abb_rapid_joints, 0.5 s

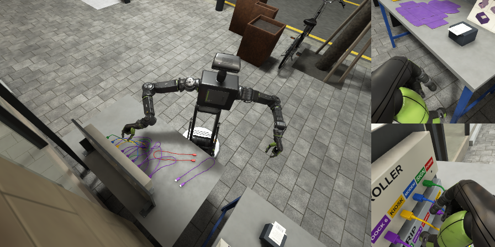R joints 61 75 -60 99 25 -91 150, 517 -582 244, 69 -28 -66, -38 -93 -1, 19, tips 15 24 124, 15 71 125, 7 44 74, -10 40 66, -22 39 60. L joints -43 59 48 122 60 -53 64, 398 458 180, 40 -44 -81, -74 -67 0, 18, tips 15 -24 124, 15 -70 125, 7 -43 74, -10 -41 66, -21 -39 59. Torso joints 457. Base. Camera 1045 -154 1310, -57 -3 -82, -17 98 8
T_ROB_R: MoveAbsJ [60.6,74.8,-60.3,99.3,25.2,-90.9,150.0], vmax, fine, tool0;
T_ROB_R: g_MoveTo 18.5;
T_ROB_R: Set_thumb [15.2,23.6,124.2];
T_ROB_R: Set_index [15.3,70.7,125.1];
T_ROB_R: Set_middle [6.5,43.6,74.1];
T_ROB_R: Set_ring [-9.8,40.3,66.2];
T_ROB_R: Set_little [-21.6,39.2,59.8];
T_ROB_L: MoveAbsJ [-43.2,58.6,48.2,121.5,60.4,-52.6,64.1], vmax, fine, tool0;
T_ROB_L: g_MoveTo 17.8;
T_ROB_L: Set_thumb [15.2,-23.9,124.3];
T_ROB_L: Set_index [15.2,-70.0,125.4];
T_ROB_L: Set_middle [6.5,-43.5,73.9];
T_ROB_L: Set_ring [-9.7,-40.7,66.2];
T_ROB_L: Set_little [-21.0,-39.1,59.4];
Set_torso [456.7];
Set_base [0.0,0.0,0.0];

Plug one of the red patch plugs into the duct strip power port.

T_ROB_R: MoveAbsJ [55.0,82.4,-60.6,117.7,27.8,-80.5,147.4], vmax, fine, tool0;
T_ROB_R: g_MoveTo 18.7;
T_ROB_R: Set_thumb [15.3,23.9,124.4];
T_ROB_R: Set_index [15.4,71.0,125.2];
T_ROB_R: Set_middle [6.5,43.7,74.3];
T_ROB_R: Set_ring [-9.8,40.6,66.4];
T_ROB_R: Set_little [-21.5,39.1,59.8];
T_ROB_L: g_MoveTo 17.5;
T_ROB_L: Set_thumb [15.4,-23.9,124.2];
T_ROB_L: Set_index [15.1,-70.1,125.3];
T_ROB_L: Set_middle [6.5,-43.5,74.0];
T_ROB_L: Set_ring [-9.7,-40.7,66.3];
T_ROB_L: Set_little [-21.6,-39.1,59.5];
Set_base [-0.1,-0.1,0.0];
